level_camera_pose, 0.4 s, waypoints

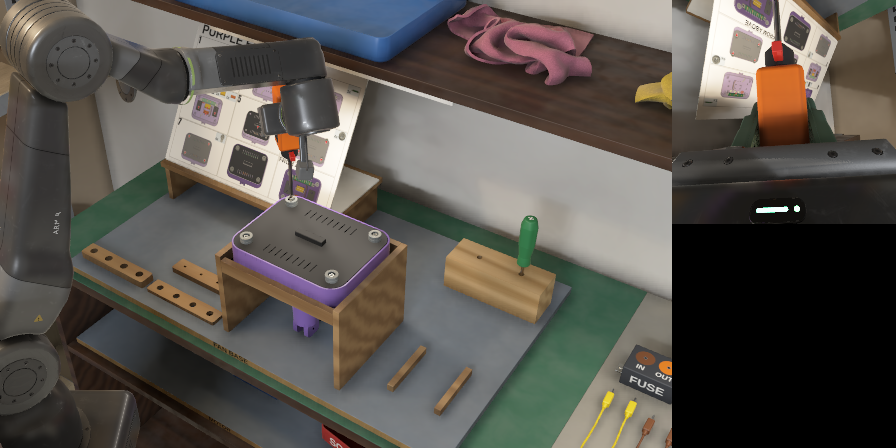R -89 750 1265, -21 56 80, -97 0 -26, 42. Camera 1908, 0 61 79, 100 1 0
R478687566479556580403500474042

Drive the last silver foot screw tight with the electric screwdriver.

R478689566479556580403501474032
